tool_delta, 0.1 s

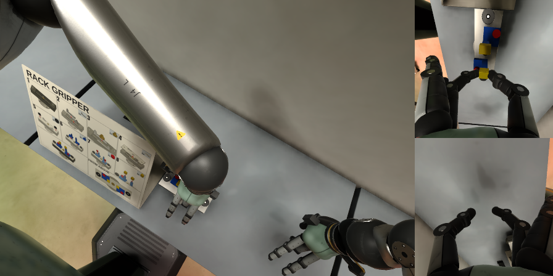R 321 579 -42, -1 100 0, -73 -1 -69, 30, tips 0 -25 145, 23 103 129, 0 23 147, -23 103 129. L 28 592 67, -3 100 -3, 53 5 85, 11, tips 0 15 144, 23 -86 142, 0 -14 146, -23 -78 145. Base. Camera 1582, 11 93 36, 99 -11 0

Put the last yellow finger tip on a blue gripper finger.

R500500500500500500499t500500500i500500500m500500500r500500500 L499499499500500500489t500476488i500497498m500536478r500500500 B500500500
